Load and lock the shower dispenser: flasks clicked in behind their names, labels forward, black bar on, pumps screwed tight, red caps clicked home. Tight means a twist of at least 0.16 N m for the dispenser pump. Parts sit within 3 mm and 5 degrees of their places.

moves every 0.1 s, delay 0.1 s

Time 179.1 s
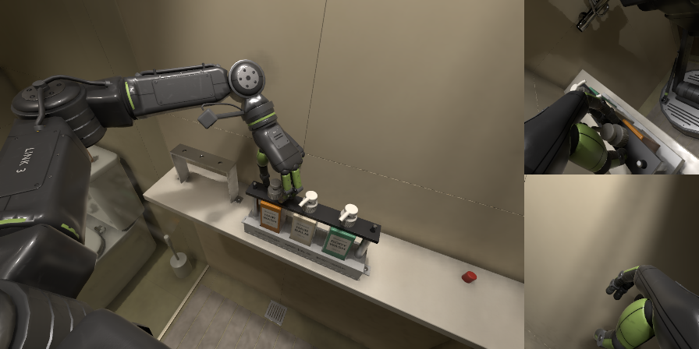C544 R580462302507596526523473593052t515513624i524581626m506580625r490540566l479539559e586490236 L508593333501600500431500572039t515481625i524426626m506427625r490458558l478459552e424548327 E525544

L500474498500491500500r500502504l500501504
L499474498500479500500t500499500e484485491
L499481499501466500500e475485486
L499492499501455500500r500500502l501500502e471488483
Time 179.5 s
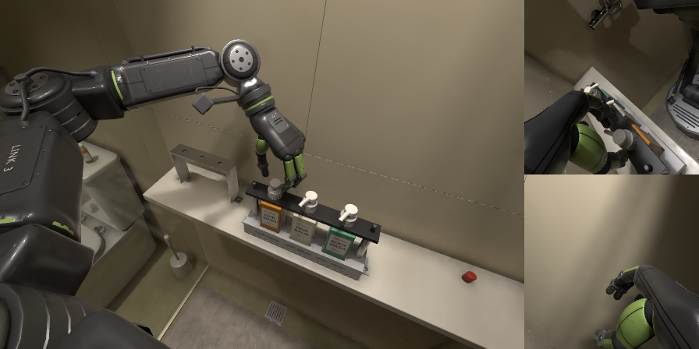C544 R580462302507596526523473593052t515513624i524581626m506580625r490540566l479539559e586490235 L507583333501600500421500561041t515481625i524426626m506426625r490461563l478461558e420544325 E525544

L499499499500451500500e472487482
L499500498500453499500r500499501
L500501498500456499500r500499501e488483487
L501501498500458500500
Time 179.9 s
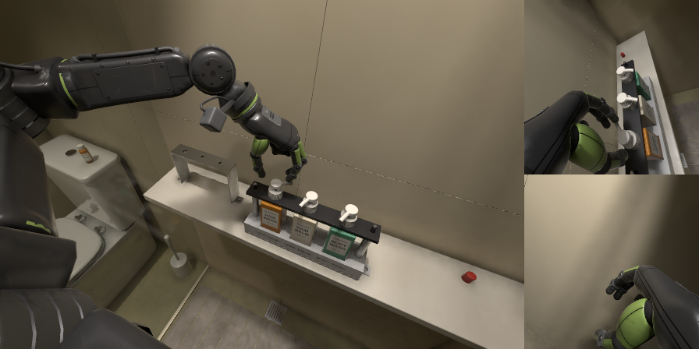C544 R580462302507596526523473593052t515513624i524581626m506580625r490540566l479539559e586490236 L507581333500600501400500498040t516480625i524426626m506426625r490461565l479461560e410538318 E525544

L501500498500458500500
L500500498500457500500
L500500498500456500500e519474502
L500501499500455500500
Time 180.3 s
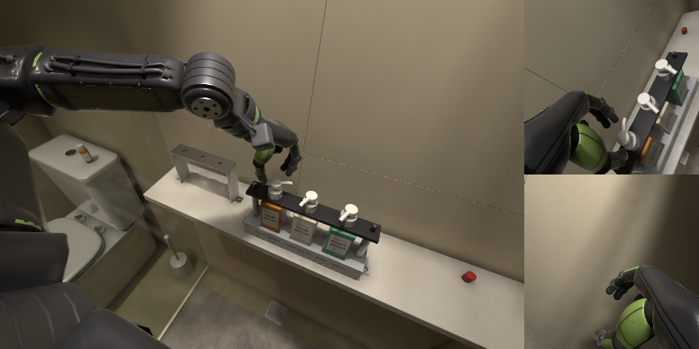C544 R580462302507596526523473593052t515513624i524581626m506580625r490540566l479539559e586490236 L507581333500600501420501440040t516480625i524426626m506426625r490460566l479461560e410531316 E525544

L501501499500451500500e541468506
L501501498500446500500
L501500498500442501500e561469505
L501500498500441501500
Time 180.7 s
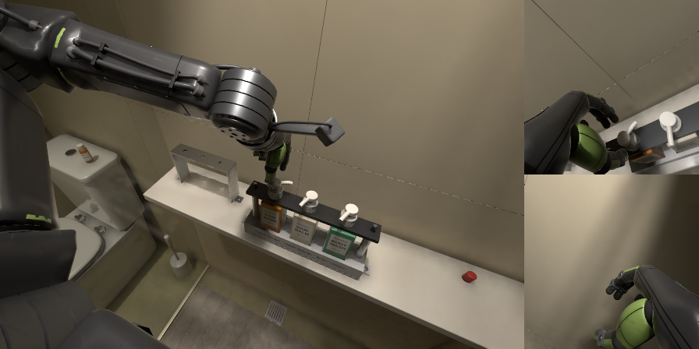C544 R580461302507596526523473593052t515513624i524581626m506580625r490540566l479539559e586490236 L507581333501600500479501402040t516480625i524426626m506426625r490460566l479461560e426519318 E525544

L500501498500442501500
L500503497500444501500e551490499
L500510497500454501500e543489494
L500522498500469501500e531497498
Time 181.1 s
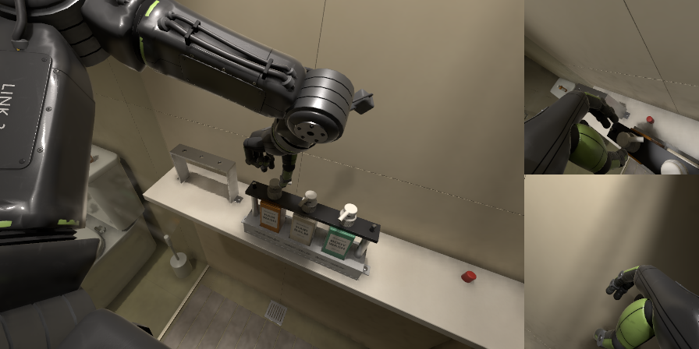C544 R580462302507596526523473593052t515513624i524581626m506580625r490540566l479539559e585490236 L507581333501600501559500419040t516480625i524426626m506426625r490460566l479461560e449512319 E525544

L499528498499484500500t499487500i500513500m500511501e519507504
L499526499m500512501
L499517499500499500500t500495500i499506500m500508500
L499508499500500500500t501494498i499503499m500501499r500500499l500500499
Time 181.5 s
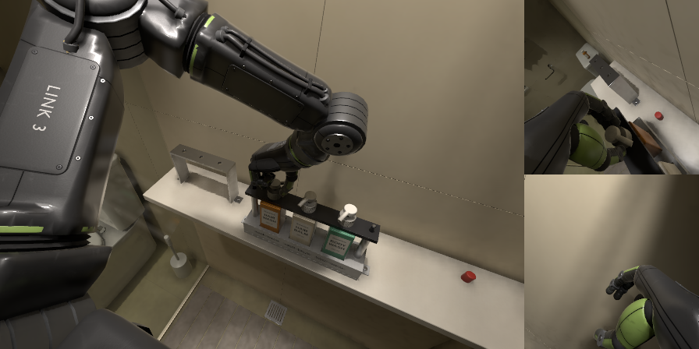C544 R580462302507596526523473593052t515513624i524581626m506580625r490540566l479539559e586490236 L507591332500600501581500441025t514474625i525434626m506434626r490460566l479461560e459513320 E525544

Lt502487496i498505498m500502498r500500497l500500498
Lt502483495i499508497m500504497l501500497
L499502499r500500497
L498502499500512500500t502484496i499509498m500505498r500500497l501500497
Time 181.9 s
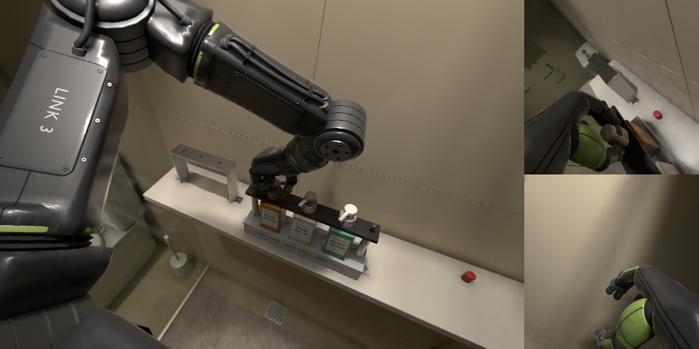C544 R580462302507596526523473593052t515513624i524581626m506580625r490540566l479539559e586490236 L507593332500600501581500441023t514472624i524434626m506434625r490460564l479461558e460514320 E525544

L498502500500532500500r500500497
L498502500500547500500r500500497l500500498
L498502500500553499500r500500497l500500498e456499498
L498502500499553499500
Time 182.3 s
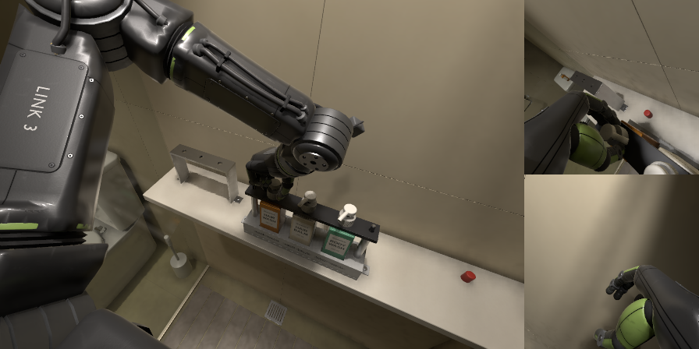C544 R580462302506596526523473593052t515513624i524581626m506580625r490540566l479539559e586490236 L507593333500600501551501414023t515472624i524434626m506435624r490460560l479461555e452514321 E525544

L498502501500553500500r500499498l500499498
L499502501500553500500e442516494
L499502500500553500500
L499502500501550499500m500504499r499499499l500499499
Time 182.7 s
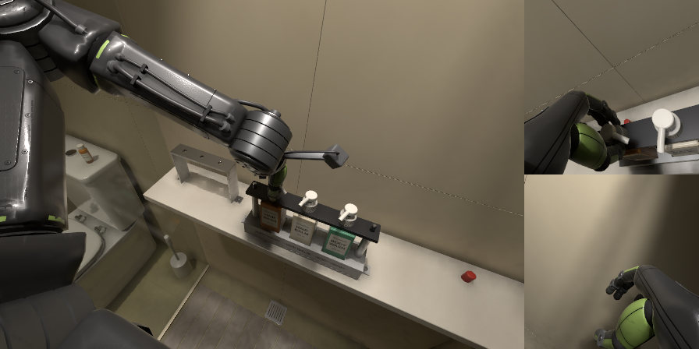C544 R580462302507596526523473593052t515513624i524581626m506580625r490540566l479539559e586490236 L507593333500600500477500403023t515472625i525434626m506435624r491459558l479460553e430518319 E525544

L499502500501545499500e461519490
L499502500500541500500
L500502500500539500500r500499499l500499499e479519496
L501502500500537499500e484526501
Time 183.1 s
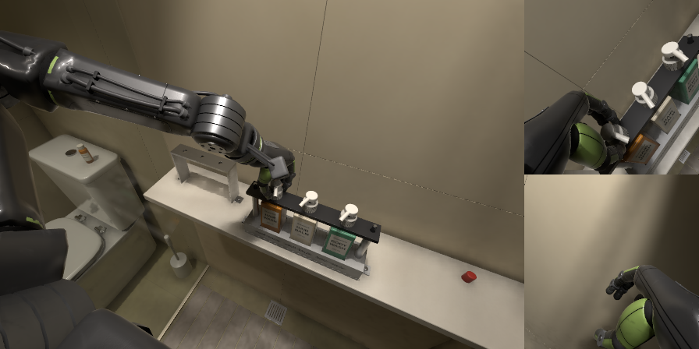C544 R580462302507596526523473593052t515513624i524581626m506580625r490540566l479539559e586490236 L507593333500600501421500438023t516472625i525433626m506435625r490459557l478459552e414525316 E525544

L500502500500535499500e490531505
L500502500500524499500
hold
hold
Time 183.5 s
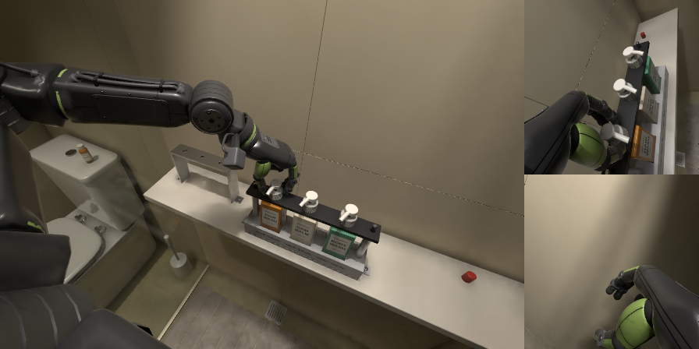C544 R580462302507596526523473593052t515513624i524581626m506580625r490540566l479539559e586490236 L507593333501600500402501480023t516472625i525434626m506435625r490458556l478458551e409536317 E525544

hold
L500502499501508500500
L501501500501515500500t500478493i498513496m500507498r500499500
L501501500500518500500t501477492m500508497
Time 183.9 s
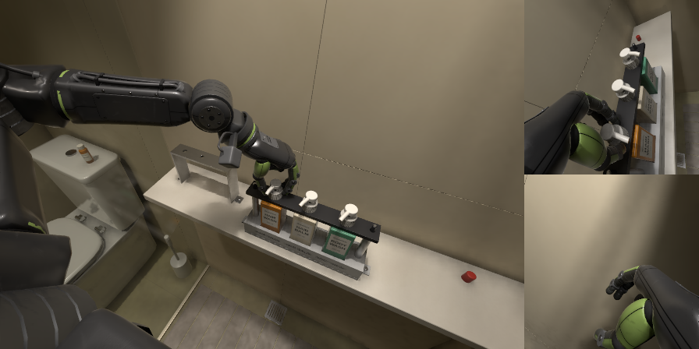C544 R580462302507596526523473593052t515513624i524581626m506580625r490540566l479539559e586490236 L507593333501600501401501486023t516472625i525434626m506435625r490458556l478458551e409537317 E525544

L501501499500519500500i497514496
L501501499500519500500t501476492
L501501499500518500500
L501501499500518500500
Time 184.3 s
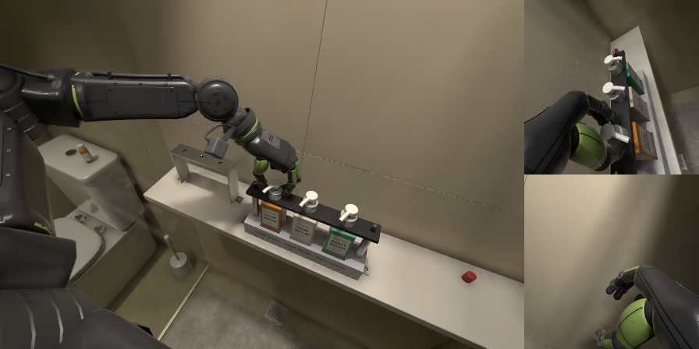C544 R580462302507596526523473593052t515513624i524581626m506580625r490540566l479539559e586490236 L507593333501600500401501513022t516472624i524434626m506435625r490457556l478458551e411540319 E525544

L501501499501518500500m500507498
L501501499501518500500
L501501499500518500500e513501507
L501501498500519500500t497477492
